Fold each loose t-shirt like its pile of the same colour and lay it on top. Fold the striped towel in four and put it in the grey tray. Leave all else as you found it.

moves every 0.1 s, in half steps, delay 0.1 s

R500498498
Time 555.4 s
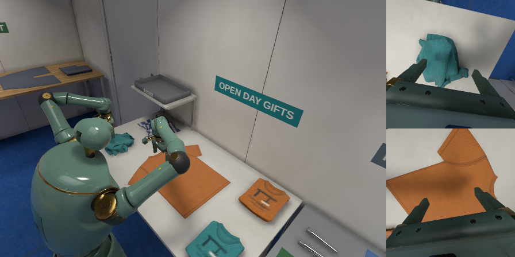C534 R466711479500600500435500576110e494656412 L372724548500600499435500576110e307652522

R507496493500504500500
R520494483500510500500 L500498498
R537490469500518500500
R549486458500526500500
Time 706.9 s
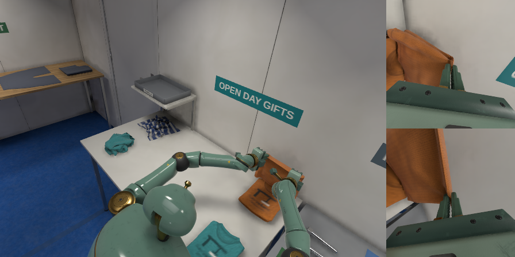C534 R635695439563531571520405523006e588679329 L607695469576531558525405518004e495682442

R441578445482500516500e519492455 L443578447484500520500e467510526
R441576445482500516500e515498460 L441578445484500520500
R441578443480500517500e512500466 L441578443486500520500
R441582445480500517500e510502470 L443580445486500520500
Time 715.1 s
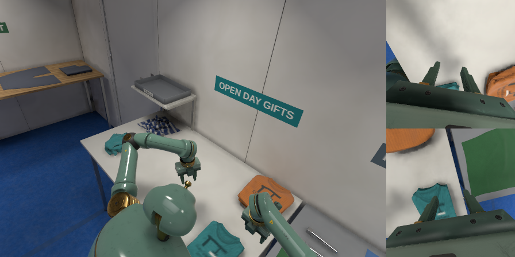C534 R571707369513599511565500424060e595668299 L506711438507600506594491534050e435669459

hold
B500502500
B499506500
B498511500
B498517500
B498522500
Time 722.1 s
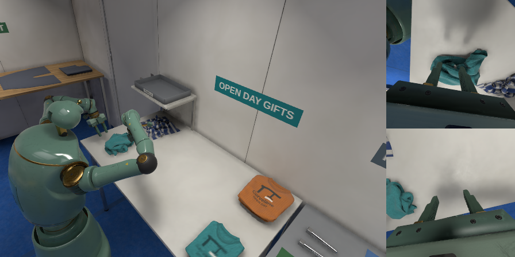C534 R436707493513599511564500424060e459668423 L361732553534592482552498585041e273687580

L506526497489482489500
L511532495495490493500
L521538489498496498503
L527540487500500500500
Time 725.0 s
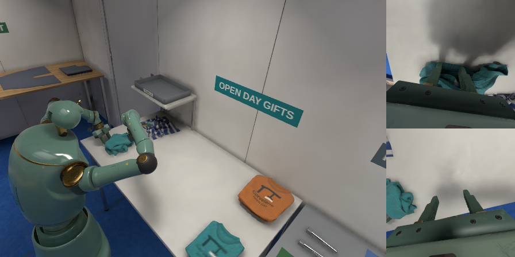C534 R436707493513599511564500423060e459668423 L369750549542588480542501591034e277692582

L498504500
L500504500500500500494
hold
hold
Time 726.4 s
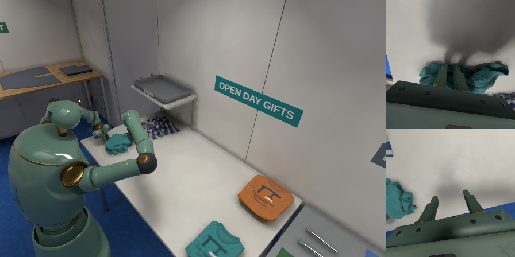C534 R436707493513599511564500423060e459668423 L369750549543588480542500591017e277692582

hold
hold
hold
L498504498498500500497
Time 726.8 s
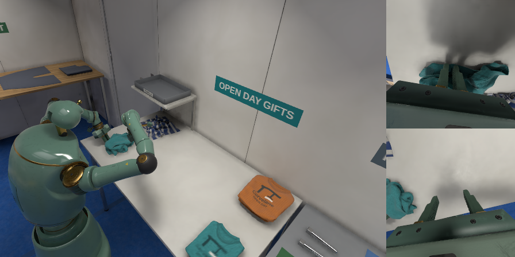C534 R436707493513599511564500423060e459668423 L369750549543588481542500591011e277693582

L498504498498500500497
L500504500500500502497
L500504500500500502500
hold
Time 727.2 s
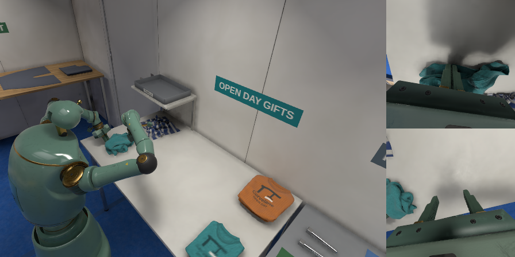C534 R436707493513599511564500423060e459668423 L369750549543588480542500591002e277693581

hold
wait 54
R503500496502496500500 L495490505500500502500
R507500491502494500500 L487474510503500506500
R508498487504490498500 L486454514505500507500
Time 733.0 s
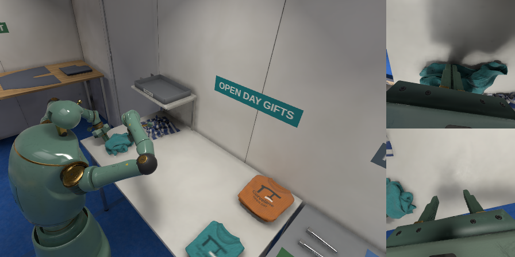C534 R436707493513598512566501425060e459668422 L368748550542589480542500591002e276692581

R512498480506488497500 L486440514505500509500
R515498476510486497500 L491430511507502507500
R517496474512484499500 L501424506511506505500
R517492472514484498500 L508420503512508503500
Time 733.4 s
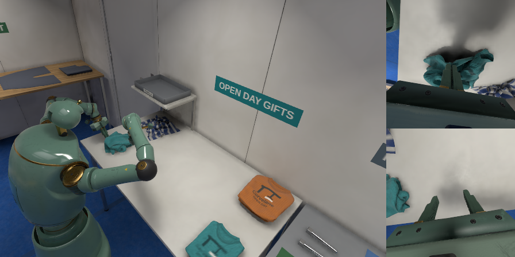C534 R439707489513597519573503431060e460670415 L366735553537592484543498590002e275689581

R518490470514484498500 L517420504514508502500
R518488468514484498500 L523420503514508502500
R518488468514484498500 L527420503514508502500
R516486468514484498500 L527420503514508500500
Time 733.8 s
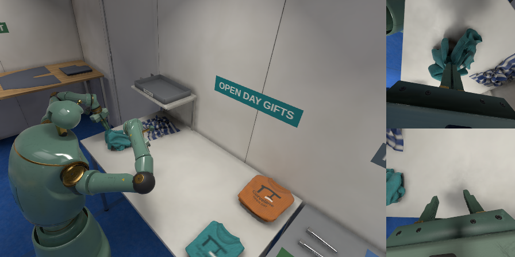C534 R443705482511595530580509441060e459674402 L370718554535593492548490587002e283682583

R516484468514484498500 L529420503514508500500e540444499
R513484472514484498500 L528422501514506500500
R511486474514484500500 L528422499514506498500
R511488478512486499500 L528424497514506496500
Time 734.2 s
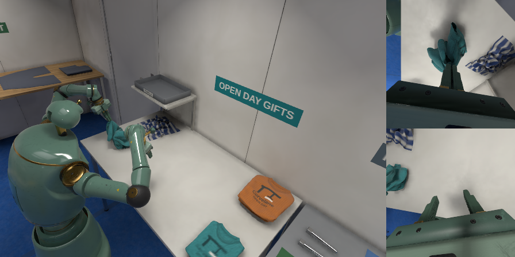C534 R446702476508591541587514453060e456678388 L376701554534594500553481583002e292670583

R509486479512488499500 L528424495513504494500
R507486479512488499500 L529424490513504492500
R509486479514488498500 L531424488511504493500
R510486481514488496500 L533424488511504493500
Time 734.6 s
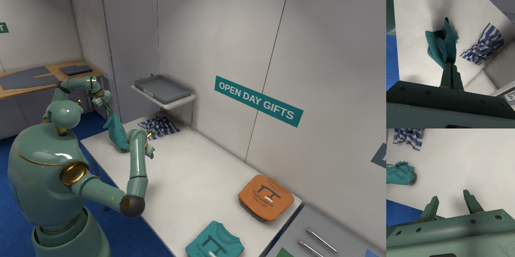C534 R448699472504586550591517463060e453682379 L382685553538592507555471579002e300660580

R508486481512488497500 L535424488513504492500
R506486481512488499500 L535424486513504492500
R506484481514488498500 L536426483513504492500
R506484483514488498500 L536426481513504492500
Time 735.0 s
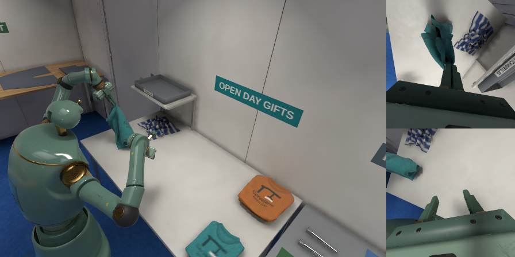C534 R450696468501581559595518473060e448684372 L390669551543589514555462574002e308650575

R504484483512488497500 L536426483513504492500
R502484486512486497500 L536426483511504493500e545474472
R503482488514486498500 L538426483511504491500
R501482490514488498500 L538428483513504490500
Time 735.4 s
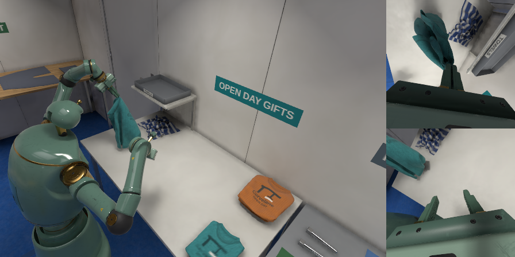C534 R451693465497575566597518484060e444686366 L398653547548586520556453569002e316642569

R499480490514488496500 L538426483515504490500e542474465
R497480490515486494500 L538426481512504486500e548484468
R499480492517486492500 L540428483512504482500e543486471
R501478494517486490500 L540428485512504482500e536486467
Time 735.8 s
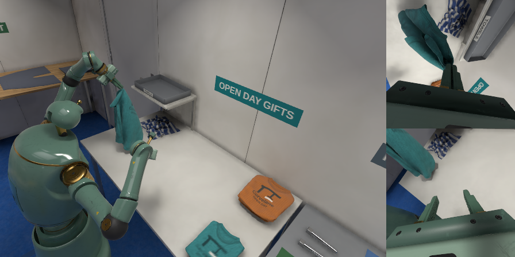C534 R451689463492567573599516496060e440688362 L407637544555579526553443562002e326637561

R497476494517486490500 L540424481514504480500
R497476494517486490500 L540426479514504480500
R497474494517484490500 L542428481514504480500
R495474495517486490500 L540432483512504482500
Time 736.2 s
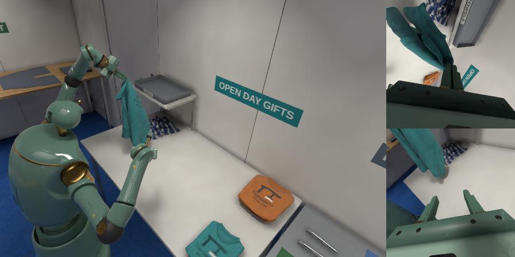C534 R451684462489559580599508508060e437689359 L416622540565569531547431554002e334633552

R496478497515488492500 L536438483510502483500
R496482499511490493500 L528450484508502485500
R496486499509492495500 L521462489507502489500
L512478497
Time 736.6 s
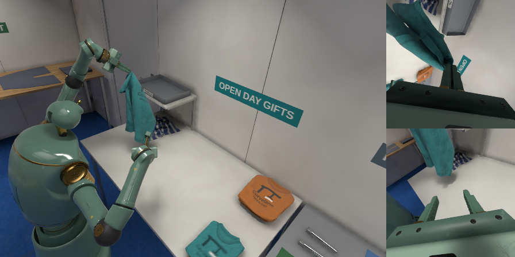C534 R450679461485551585599501517060e435689357 L423610537573560534541423549002e341630543

hold
R498498500 L498498500502500498500
L498500500
hold
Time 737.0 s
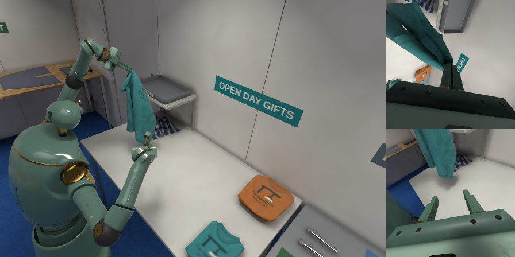C534 R450679461485550585598500517060e435690357 L424608536574558535539421547002e342630541

hold
hold
hold
hold
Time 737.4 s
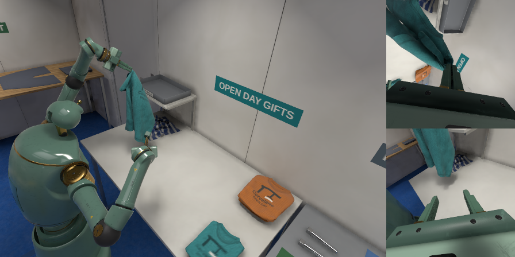C534 R450679461485550585598500517060e435690357 L424608536574558535539421547002e342630541

hold
hold
hold
hold
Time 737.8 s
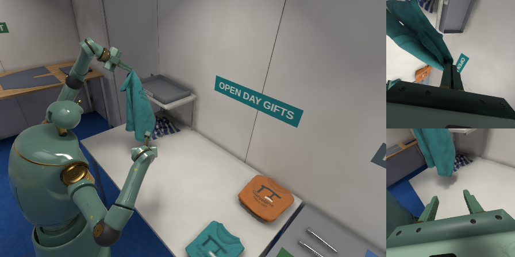C534 R450679461485550585598500517060e435690357 L424608536574558535539421547002e342630541

hold
hold
hold
hold
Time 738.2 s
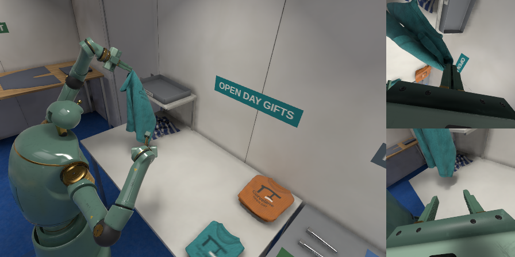C534 R450679461485550585598500517060e435690357 L424608536574558535539421547002e342630541

hold
hold
hold
hold
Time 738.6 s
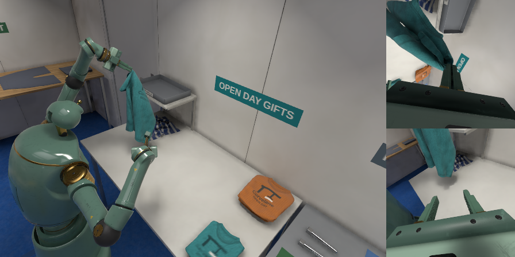C534 R450679461485550585598500517060e435690357 L424608536574558535539421547002e342630541

hold
hold
hold
hold
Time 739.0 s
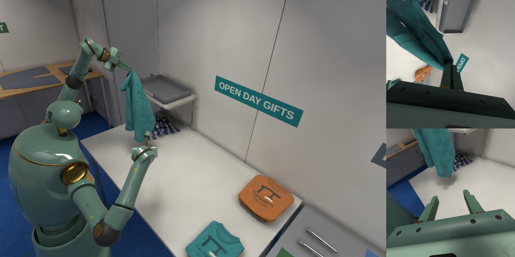C534 R450679461485550585598500517060e435690357 L424608536574558535539421547002e342630541

hold
hold
hold
hold
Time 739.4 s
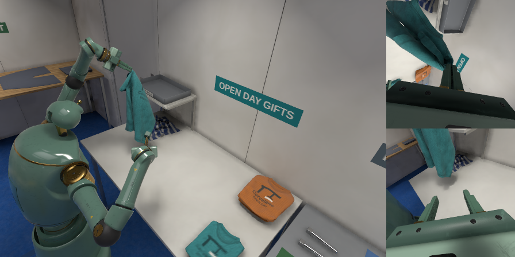C534 R450679461485550585598500517060e435690357 L424608536574558535539421547002e342630541

hold
hold
hold
hold
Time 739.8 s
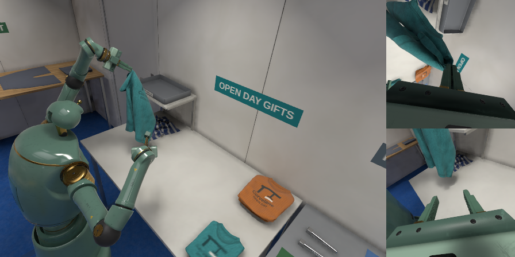C534 R450679461485550585598500517060e435690357 L424608536574558535539421547002e342630541

hold
hold
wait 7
R502498500502498500500 L498500498500506500500
R506498501 L498500498502512500500
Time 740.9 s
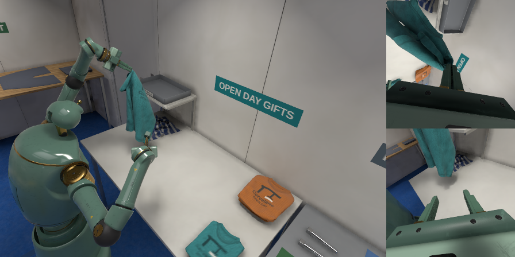C534 R450679461485550585598500518060e435690357 L424608536574558535539421547002e342630541

R510500503502498500500 L498504498502518500500
R515500504504498501500 L500506496502522502500
R517498504506498501500 L497506494502524502500
R517496504506498501500 L498506496502526502500
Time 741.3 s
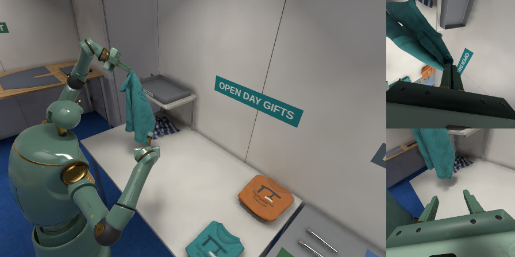C534 R453679462483547586598500519060e436690357 L424609536578558525546421540002e341632545

R515496506506498501500 L498506496502528502500
R515498506506496501500 L498508496502528502500
R517498504506496501500 L497508494502528502500
R517498506 L497508492502528502500
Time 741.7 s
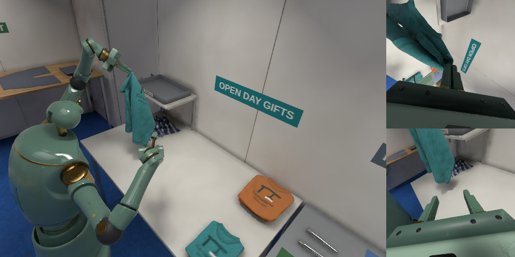C534 R457678463480543588598500522060e437689358 L424611535580559510554421529002e342636550

R515498506506498499500 L497508494502528502500
R513498506506496501500 L497508494502528502500
R515498506506496501500 L497508494500528502500
R513498506506498501500 L497508494502528502500
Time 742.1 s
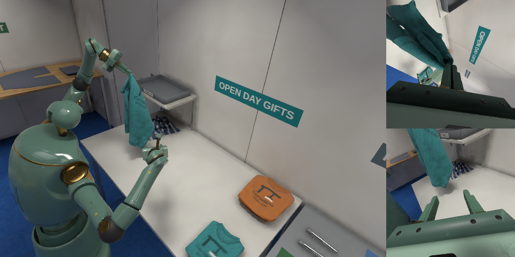C534 R460678464478540589597500524060e438689360 L424613534580560494560421515002e343639554

R513498508506498501500 L497508494502528502500
R511498509506498501500 L495508493502528502500
R511496509506496501500 L495510495502528502500
R511496509506496501500 L495510495504528501500
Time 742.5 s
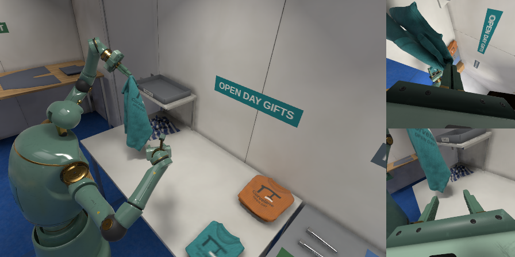C534 R463678466476535590597500526060e440689361 L423615532576561478562422501002e345643556

R509498511506494503500 L497508494504526500500
R509498511507490505500 L497508494506526497500
R509498509507490505500 L497508494506528497500
R509498509507490505500 L497508494506528497500
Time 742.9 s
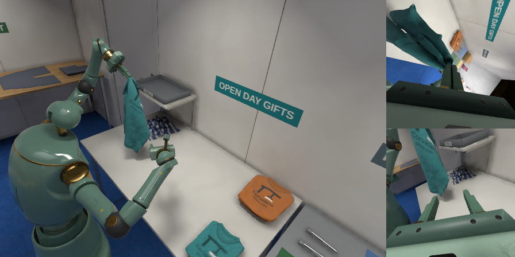C534 R466677468469530590595501532060e442689364 L423617531571561466561422486002e348645557

R507498509507490505500 L495508493506526497500
R507498511507490505500 L495510493505526495500
R507500511505490507500 L497508494505528495500
R507500509505490507500 L497508494506528497500
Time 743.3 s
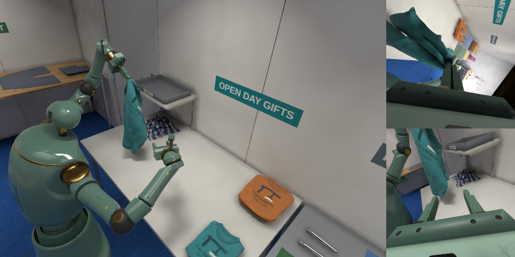C534 R468677471462525589592504539060e446689368 L422619530565561454554421471002e350648557

R509500507507490505500 L497510492506528497500
R509500509507490505500 L495510493506526497500
R509500511507490505500 L495508495506526497500
R507500509507490505500 L497508494508526497500
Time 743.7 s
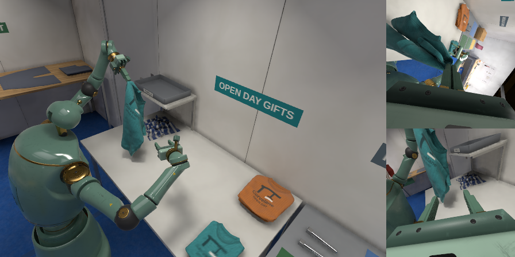C534 R470677473454519587589506546060e449690372 L422622529556562445545421458002e353649555

R507500507507490505500 L497510492507528495500
R509500507507490507500 L495510493505528495500
R507500509507490505500e513496523 L495510495506524497500
R507500509505490505500 L497506494506522497500
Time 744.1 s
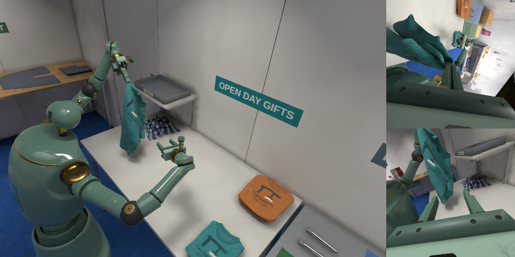C534 R472678475447512584585508553060e452690377 L421624528546563437533422446002e355648552

R505498505504492503500 L497504494504518498500
R502502504 L498506496504514500500
R500500502502498502500
L500500498
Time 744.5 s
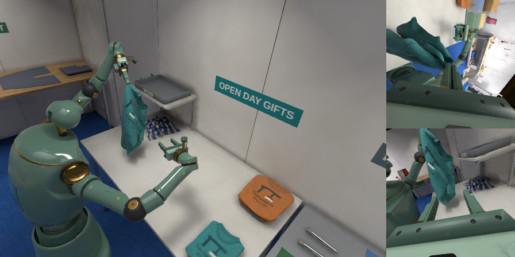C534 R473678476443509581582508557060e454690381 L421625527538564434525424441002e357646548

hold
hold
hold
hold
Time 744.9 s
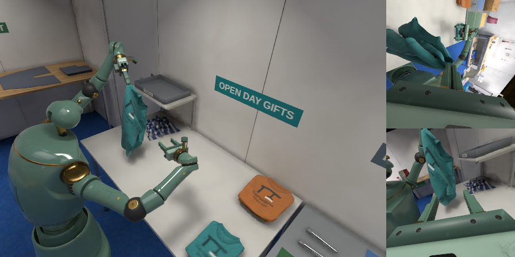C534 R473678476442508581582508557060e454690381 L421625527538565434525424440002e358646547

L496498500
hold
L496498500
hold
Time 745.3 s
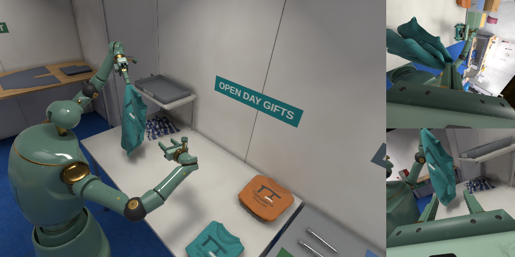C534 R473678476442508581582508557060e454690381 L421625527538565434525424440002e358646547

hold
hold
hold
hold
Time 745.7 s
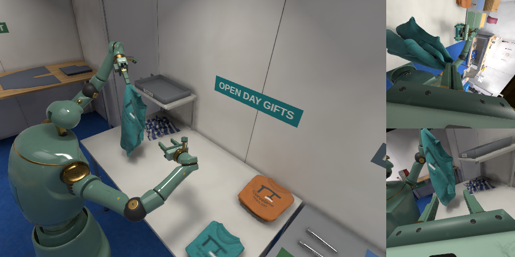C534 R473678476442508581582508557060e454690381 L421625527538565434525424440002e358646547

hold
hold
hold
hold
